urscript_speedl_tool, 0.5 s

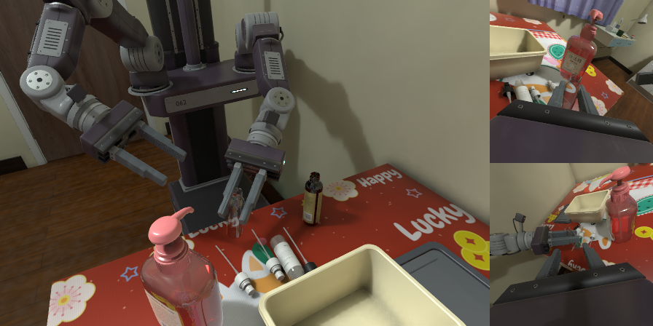R -155 298 450, 82 51 -27, -43 23 -87, 52. L -42 374 398, -37 43 -82, -93 -13 35, 30. Camera 1147, -3 55 83, 100 6 0

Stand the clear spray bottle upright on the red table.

speedl(in_tool([0.000, 0.000, 0.000, 0.00, 0.00, 0.00]), a=5) # right
rq_move(134) # right
speedl(in_tool([-0.044, 0.005, 0.039, 0.05, 0.02, 0.20]), a=5) # left
rq_move(196) # left
